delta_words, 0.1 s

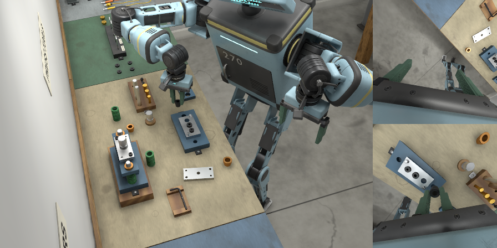R -74 1050 1145, -1 100 0, -95 -1 32, 23. L 296 855 795, 0 100 0, -74 0 68, 110. Base. Camera 2060, -3 72 70, 100 4 0

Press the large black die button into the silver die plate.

R right 26 down 32 near 19 ccw 5 close 23 L right 0 B500500500
